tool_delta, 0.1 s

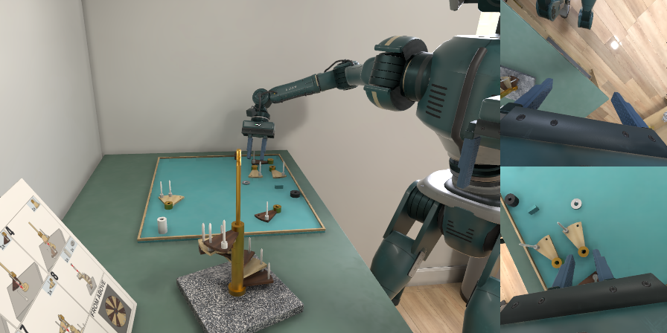R 28 451 1234, -10 87 -49, -98 0 20, 35. L 352 212 453, 0 100 0, 62 0 -78, 110. Base. Camera 504, 1 37 93, 100 -2 0

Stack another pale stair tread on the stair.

R500500521500500500500 L500500500 B500500500
